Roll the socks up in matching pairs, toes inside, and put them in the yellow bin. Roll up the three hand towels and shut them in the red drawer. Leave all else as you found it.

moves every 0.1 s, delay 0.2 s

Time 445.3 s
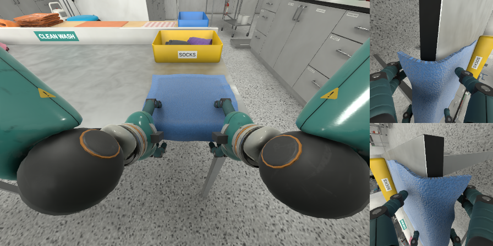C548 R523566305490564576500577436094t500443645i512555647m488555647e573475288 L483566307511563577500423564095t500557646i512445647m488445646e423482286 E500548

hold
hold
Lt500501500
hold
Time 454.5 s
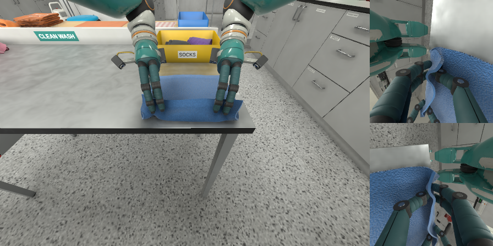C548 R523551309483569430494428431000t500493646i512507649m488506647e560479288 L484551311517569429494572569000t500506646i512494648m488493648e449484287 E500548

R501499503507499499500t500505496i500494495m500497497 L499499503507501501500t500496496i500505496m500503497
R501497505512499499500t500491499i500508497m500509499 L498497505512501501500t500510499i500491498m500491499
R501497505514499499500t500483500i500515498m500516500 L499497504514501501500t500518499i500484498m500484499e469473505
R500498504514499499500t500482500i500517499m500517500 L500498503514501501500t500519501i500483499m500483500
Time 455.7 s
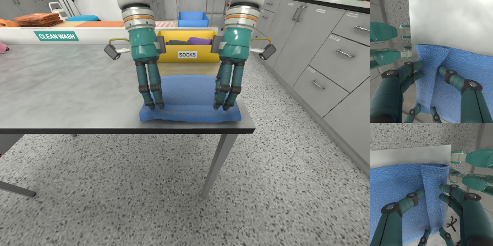C548 R523550315488595471496470405030t500476646i512523646m488523647e578459288 L483551317511595469497531595030t500524645i512477646m488477646e427465289 E500548

R499502503514498500500 L500502502514501500500t500504501
R500503502511499500500 L500502501512501500500
R500500503506499500500 L501500503507502500500
R500499503502499500500 L500499503
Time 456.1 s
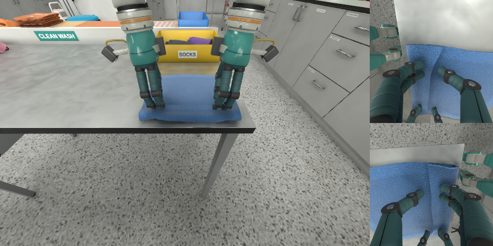C548 R523551316489599490498490401030t500476646i512523646m488523647e580452288 L483552318511599489499511599027t500522645i512478646m488478646e423458289 E500548

R500496502502499500500 L500496501501501500500
R500492500504499500500 L500492500503500500500
R500488498506500500500 L500489498506500500500
R500488496507500500500e500480496 L500488495507500500500
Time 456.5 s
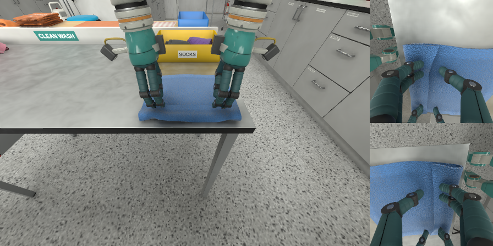C548 R523550317489599494499494400030t500476646i512523646m488523647e580450287 L483551319510599494500506600029t500524645i512477646m488477646e422456288 E500548

R500489492508500500500 L500488491507500500500
R500490490507500500500 L499491489507500500500
R500493490506500499500 L500494490506500500500
R500496492504500499500 L500496493504500500500
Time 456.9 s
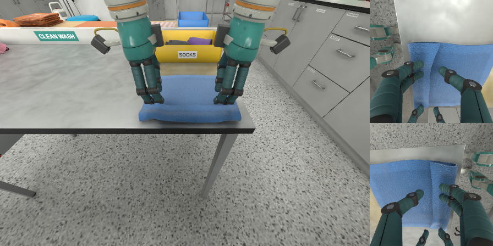C548 R523545315489599506500506400030t500476646i512523646m488523647e581442285 L484546317511599505500495600029t500524645i512477646m488477646e419450287 E500548

L500498496
R500500499
L500500500
hold
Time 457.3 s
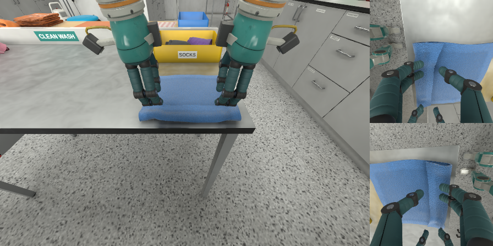C548 R523544312490599511499511401030t500476646i512523646m488523647e581437284 L483544314511599510500490600029t500524645i512477646m488477646e418446286 E500548

R500500499 L500500498
R500500495 L500500495
R500501490 L500501490e501495500
R500503486499500500500 L500503486499500500500
R500505485 L500504484498500500500
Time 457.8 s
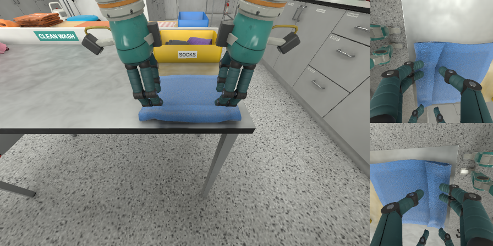C548 R523544312490599511499511401030t500476646i512523646m488523647e581437284 L484544313511599510500490600029t500524645i512477646m488477646e418446286 E500548

R500506486498500501500 L499506486
R500507489 L500508490498500500500
R500508493498500500500e496503501 L500509493
R500509497498500500500 L500509497498500500500
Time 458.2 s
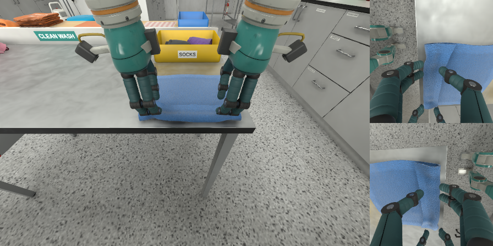C548 R523545305489599509499509400030t500476646i512523646m488523647e581437284 L483546307511599508500492600029t500524645i512477646m488477646e418445286 E500548

R500511500497500500500 L500511500497500500500
R500514500497500500500 L501513500497500500500
R500511502498500500500 L501510502498500500500
R500507502498500500500 L500507503498500500500
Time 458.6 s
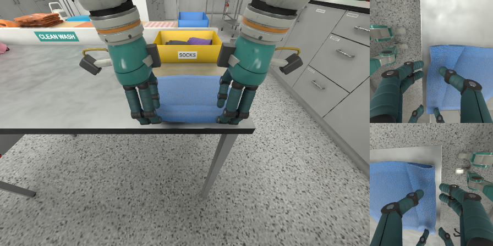C548 R523550303489599505499505400030t500476646i512523646m488523647e580440285 L483551305511599504500496600029t500524645i512477646m488477646e418449287 E500548

R500504501
hold
L500501500
hold
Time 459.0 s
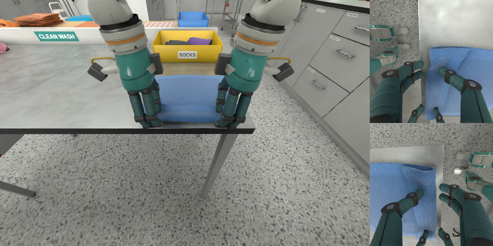C548 R523553304489599503499503400030t500476646i512523646m488523647e580443286 L483554306511599502500498600029t500523645i512477646m488477646e419452287 E500548

Lt500501501
Rt500502500i500499500m500498500 Lt500500501i500501501m500501501
R500500500501500500500t500505500i500495500m500494500 L500500500501500500500t500496500i500504500m500504500
R500500501502500500500t500505500 L500500501502500500500t500495500
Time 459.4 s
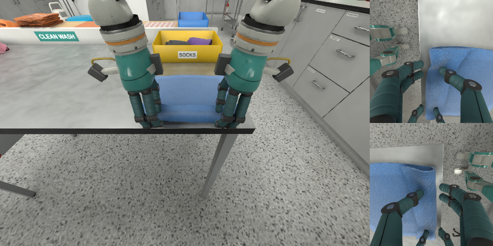C548 R523553304489599503499503400030t500476646i512523646m488523647e580443286 L483554306511599502500498600029t500523645i512477646m488477646e419452287 E500548

R500500501502500500500t500505500i500495500m500494500 L500500501502500500500t500495500i500505500m500505500
R500500501503500500500t500505500i500495500m500494500 L500500500502500500500t500495500i500505500m500505500
R500500501504500500500t500505500i500495500m500494500 L500500500503500500500t500495500
R499499500504500500500t500505500i500495500m500494500 L500500500504500500500t500495500i500505500m500505500
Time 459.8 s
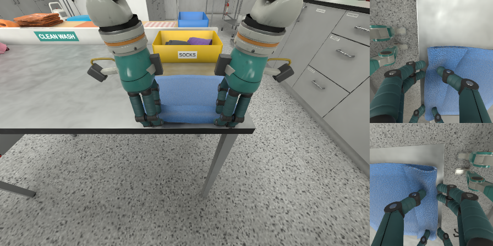C548 R523553304489599505499505400020t500481646i512519646m488518647e580443286 L483554306511599504501496600022t500519645i512481646m488481646e419451287 E500548

R500500500504500500500t500505500i500495500m500494500 L500500500505499500500t500495500i500505500m500505500
R500500501506500500500t500505500i500495500m500494500e495495501 L500500500506499500500t500495500i500505500m500505500
R500500501508500500500t500505500i500495500m500494500 L499501500507500500500t500495500i500505500m500505500e502496501
R500500500509500500500t500506500i500495500m500494500 L499501499509500500500t500494500i500506500m500505500
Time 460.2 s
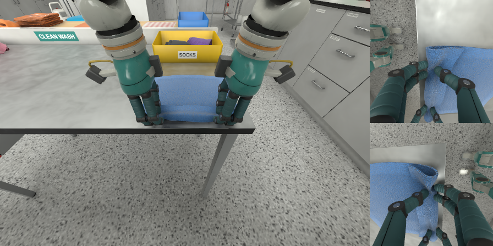C548 R523553304489599511499511401009t500486646i512514647m488511647e579442286 L483554306511599510500490599012t500514646i512486647m488485647e419450287 E500548

R500499500508500500500t500506500i500494500m500493500 L500499500508500500500t500498499i500507499m500506500
R500500499506500500500t500507499i500494500m500493499 L500501499506500500500i500508499m500506500
R500500500505500500500t500503498i500493499 L500501500505500501500i500508499m500506500
R500501500505500500500t500503498i500492499m500495498 L500501500504500500500i500508499m500506500
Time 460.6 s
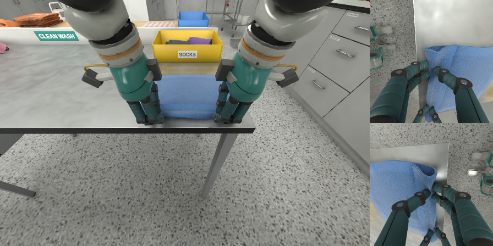C548 R523553304489597522500522402001t500490647i512510647m488507648e578441286 L483553306511597521500478598006t500512647i512488648m488490647e419449287 E500548

Rt500505498i500494499 L500501500503500500500i500508499m500507499
Rt500510496i500495497m500493496 Lt500497499i500503499m500503499
Rt500514494i500493495m500490495 Lt500492497i500506497m500505497
Rt500516493i500490495m500488495 L500500500t500488495i500508495m500507496
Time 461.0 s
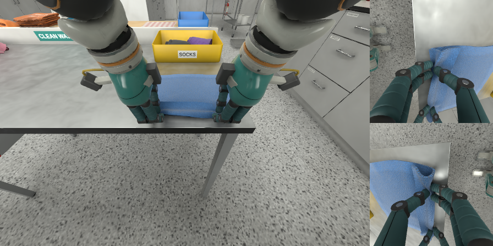C548 R523553304489595528500528404000t500489647i512506648m488505648e580442286 L483553306510595528500472596000t500513646i512495648m488496647e419450287 E500548

Rm500488495 Lt500487495i500510495m500508496
hold
Li500509496
hold
hold
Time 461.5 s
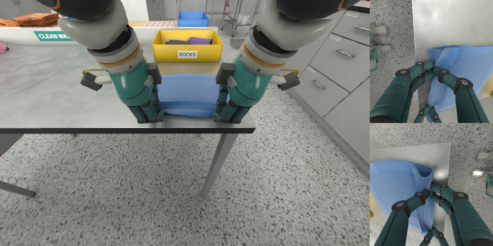C548 R523553304489595528500528404000t500490647i512506647m488505648e580442286 L483553306510595528500472596000t500511645i512496647m488498646e419450287 E500548

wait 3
R500497499499500500500 L500498498498500500500
R500494497497500500500 L500495497496500500500
R500492495495500500500 L500492495495500500500
R500490493493500499500 L500490494494500500500
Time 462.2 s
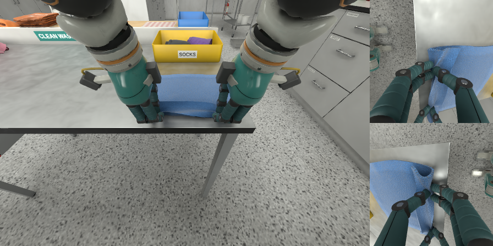C548 R523552304489595528500528404000t500490647i512506647m488505648e580442286 L483553306510596527500473596000t500510645i512496647m488498646e419449287 E500548

R500489493491500499500 L500489493492500500500
R500490493490500500500 L500489493490500500500
R500491493488500500500i500490495 L501491493488500500500
R500491493487500500500 L501491494487500500500
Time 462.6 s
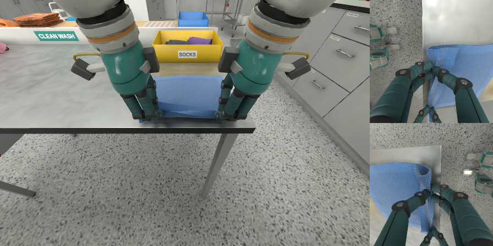C548 R523548301490598518500518402000t500490647i512506647m488505648e578436285 L483549303510598518500482598000t500510645i512496647m488498646e419445286 E500548

R500492494489500500500e504499498 L500492495489500500500
R500495495491500500500e504501499 L500495496491500500500
R500497497495500500500e502502500 L500497498
R500500499e501502500
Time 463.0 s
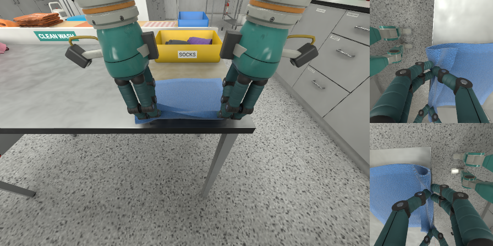C548 R523544298489599502499501400000t500491647i512506647m488505648e580434284 L483545300510599500500500600000t500510645i512496647m488498646e418444286 E500548

hold
hold
hold
hold
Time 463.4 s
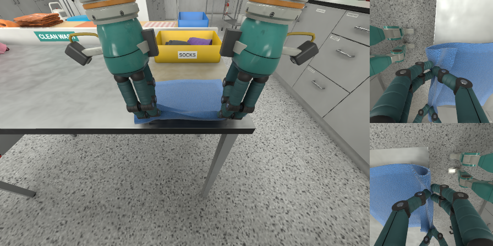C548 R522544297489599497499497400000t500491646i512507647m488505648e580435283 L483544299510599496500504600000t500510645i512496647m488498646e417444285 E500548

hold
R500502499503500500500 L500503499503500500500
R500505498506500500500 L500506498506500500500
R500509497509500500500e494498502 L500508496509500500500e506494501
R501511496512500500500e498505503 L500510496512500500500
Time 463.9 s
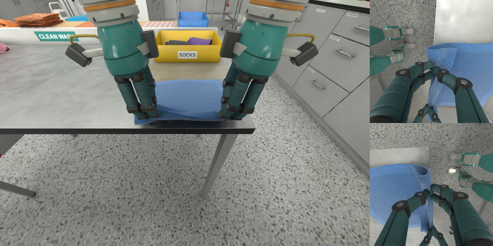C548 R523544297489599499499499400000t500491646i512507647m488505648e580434283 L483545299510599498500502600000t500510645i512496647m488498646e418444286 E500548

R500511496513500500500e499510504 L500511495513500500500
R500510496513500500500 L500511495512500500500
R499508497511500500500 L500509496510500500500
R499506498508500501500 L500507497508500500500
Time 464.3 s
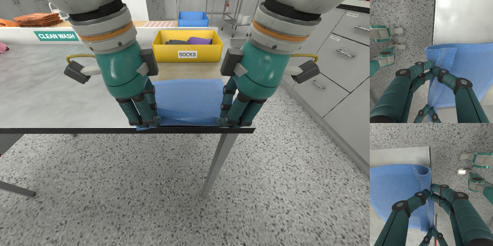C548 R523548296490598514500514401000t500491647i512506647m488505648e578435285 L483549298510598514500486599000t500510645i512496647m488498646e420443287 E500548

R499503499
R500501500502500500500
hold
hold
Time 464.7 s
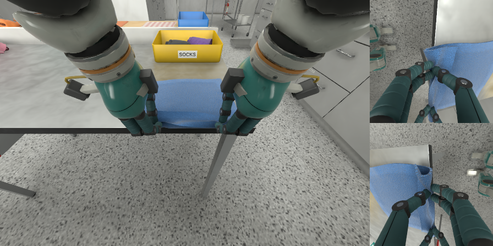C548 R522551295489596526500526403000t500491647i512506647m488505648e579440286 L483552297511596525500475597000t500510645i512496647m488498646e421447287 E500548

hold
R500500497t500512494i500493496m500491495 L500500498t500492496i500506497m500504498
R500500495t500497498i500507499m500506499 L500500496t500505499i500492500m500489501
R500500496t500479499i500523500m500523499 L499500495t500521500i500476500m500475501
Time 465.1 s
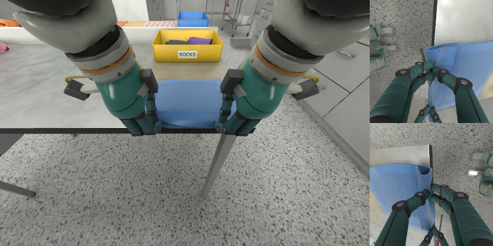C548 R523551295489596527500527404000t500491647i512506647m488505648e579441286 L483552297511596525500475597000t500510645i512496647m488498646e421447287 E500548

R500500498t500472499i500526500m500525499 L499500496t500528500i500473500m500470501
R500500498t500474500i500525500m500527500 L500500498i500473500m500473501
R501500498t500486500 L500500499m500483500
R501501498t500495500 L500500498t500504500
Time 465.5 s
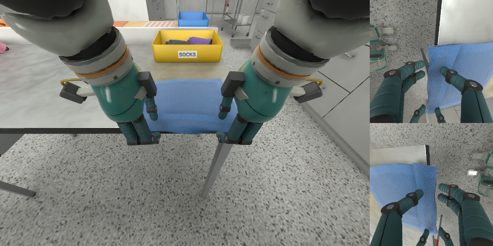C548 R522551293489596527500527404038t500470646i512526647m488524647e579441286 L483552295511596525500475597038t500530645i512475647m488476647e420447287 E500548

R500501498 L500501498i500497500
hold
R500501499 L500501499501500500500
R500503498502500500500 L500503498503500500500
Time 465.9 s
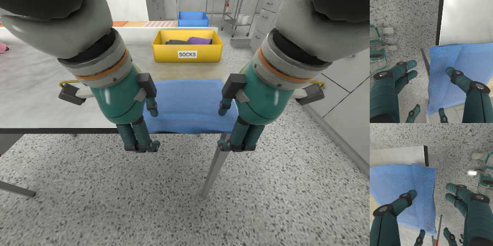C548 R523551292489596527500527404058t500462646i512537647m488536647e579441286 L483552294511596525500475597057t500538645i512463647m488463647e420447287 E500548

R500504497506500500500 L500504497506500500500
R500505496511500500500 L500505496510500500500
R500506496514501500500 L500506496513500500500
R500506496515501500500 L500506497515500500500
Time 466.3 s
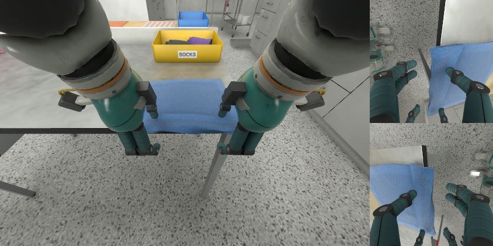C548 R523552292489595530500530405058t500462646i512537647m488537647e580444286 L483553294511595530500470595058t500538645i512463647m488463647e421450288 E500548

R499505497515500500500 L500506498515500500500
R500505499514500500500 L500506499514499500500
R500506500514500500500 L500506500514499500500
R500505501513500500500 L500505502514500500500
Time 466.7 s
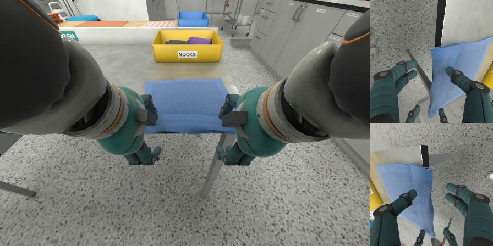C548 R523554291490586550500550413058t500462646i512537647m488537647e577455288 L483555293511587549500451587058t500538645i512463647m488463647e423459289 E500548

R500505502513500500500 L499505502513500500500
R500504503511500500500 L499504503511500501500
R500503503509500500500 L500503503509500501500
R500502504507500500500 L500502504507500500500
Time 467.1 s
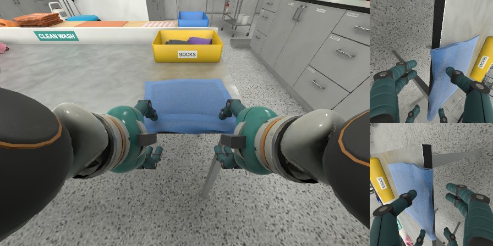C548 R523557292490573567500568426058t500462646i512537647m488537647e573465289 L483557294511574567500433574058t500538645i512463647m488463647e427469289 E500548

R500501505506500500500 L500502505505500500500e506504500
R500501507504500500500 L500501507504500500500
R500501508503500500500 L500500509503500500500
R500500509502500500500 L500501510502500500500
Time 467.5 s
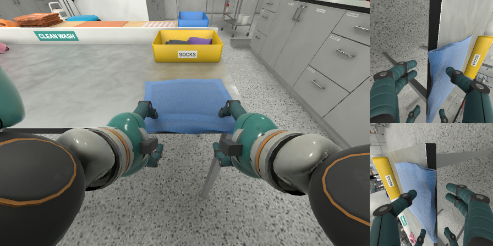C548 R523557294490566574500574433058t500462646i512537647m488537647e571471289 L483558296511567573500426568058t500538645i512463647m488463647e430473289 E500548

R500500510502500500500 L500500510502500500500
R500500507 L500500506
L500500502
hold
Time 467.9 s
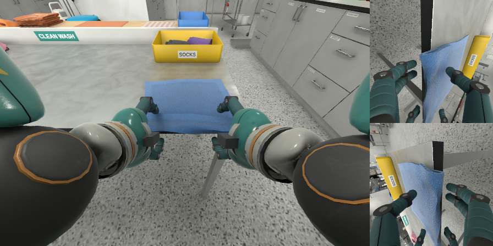C548 R523557298490563577500577436058t500462646i512537647m488537647e571471289 L483558300511564576500424565058t500538645i512463647m488463647e430473289 E500548

hold
R500504500t500505500i500495500m500495500 L500504500t500495500i500505500m500505500
R500507500 L500507500
R500507500t500505500i500495500m500495500 L500507500t500495500i500505500m500505500
Rt500505500i500495500m500495500 Lt500495500i500506500m500505500
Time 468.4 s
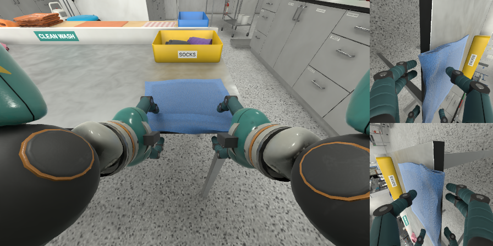C548 R523558299490563577500577436058t500462646i512537647m488537647e571471289 L483558300511564576500424565058t500538645i512463647m488463647e430473289 E500548

R500500499t500505500i500495500m500495500 L500501499t500495500i500506500m500505500
R500499497t500505500i500495500m500494500 L500499497t500495500i500506500m500506500
R500498496t500506500i500495500m500494500 L500498496t500495500i500506500m500506500
R500497496t500506500i500495500m500494500 L500498496t500495500i500506500m500506500
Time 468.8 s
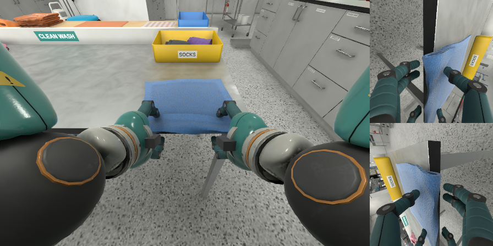C548 R523560299490563577500577436046t500468646i512531647m488531647e571472289 L483560301511564576500424565047t500533646i512469647m488469647e431474289 E500548

R500497497t500506500i500495500m500494500 L500498496t500495500i500506500m500506500
R500497497t500506500i500495500m500494500 L500498496t500494500i500506500m500506500
R500495497t500506500i500495500m500494500 L500495498t500494500i500506500m500506500
R500493498t500506500i500495500m500494500 L500493499t500494500i500506500m500506500
